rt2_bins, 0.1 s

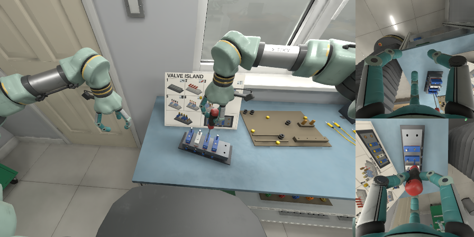R 492 -99 1019, 2 -1 -100, -70 72 -2, 25, tips 0 -21 145, 17 9 145, -18 10 145. L 457 278 980, 0 1 -100, 96 27 0, 62, tips 0 39 147, 34 -19 146, -34 -20 146. Base. Head 5 46. Camera 106 8 1393, 69 6 -72, 8 -100 0

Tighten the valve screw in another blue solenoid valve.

0 128 129 128 128 128 84 236 128 128 128 128 128 128 128 128 128 128 128 128 128 128 128 143 128 128 128 128 128 128 128 128 128 128 128 128 128 128
